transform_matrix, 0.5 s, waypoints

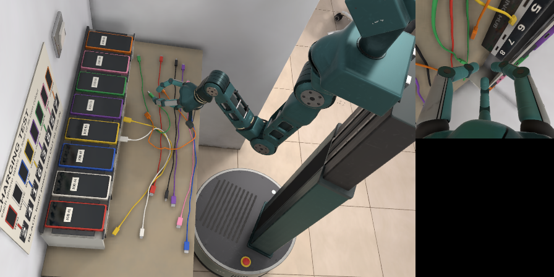R 505 23 86, 87 14 -47, 45 11 88, 28, tips 0 -22 152, 19 11 153, -19 11 152. Base. Camera 205 733 1228, 7 -49 -87, -89 -41 17
matrix: -0.180 0.455 0.872 0.505 0.983 0.112 0.145 0.023 -0.032 0.883 -0.467 0.086; gripper: 0.028; thumb: 0.000 -0.022 0.152; index: 0.019 0.011 0.153; middle: -0.019 0.011 0.152
base: 0.000 0.000 0.000

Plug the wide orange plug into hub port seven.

matrix: -0.512 0.284 0.811 0.512 0.731 0.639 0.238 0.032 -0.451 0.715 -0.535 0.092; thumb: 0.000 -0.021 0.152; index: 0.019 0.011 0.152; middle: -0.019 0.012 0.152
